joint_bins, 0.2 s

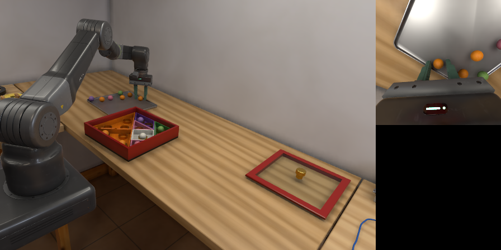R joints -35 73 29 0 78 -5, 704 373 24, 0 0 -100, -65 76 0, 38. Torso joints 485. Base. Camera -121 -704 538, 67 59 -44, 69 -72 9

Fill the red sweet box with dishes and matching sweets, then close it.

128 128 127 128 129 128 55 128 128 128 128
